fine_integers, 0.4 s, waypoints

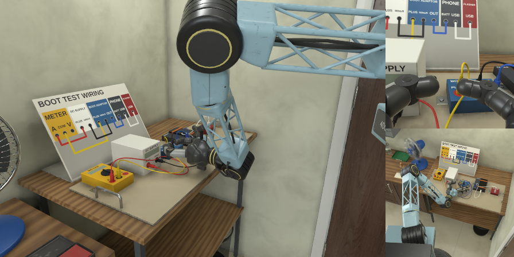R 757 -266 85, 92 -39 0, -39 -92 1, 21, tips 0 -25 160, 30 124 157, 0 19 161, -30 127 154. Base. Camera 450 605 452, 24 -92 -32, -97 -26 0
75713,-26556,8543,20042,-3895,19929,2078,0,-2533,15977,3034,12405,15694,0,1874,16081,-3034,12735,15428,0,0,0

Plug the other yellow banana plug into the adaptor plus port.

74236,-24877,10043,20009,-3949,19970,1558,0,-2033,15777,3034,12436,15667,0,1796,16037,-3034,12455,15701,-46,-2,-1
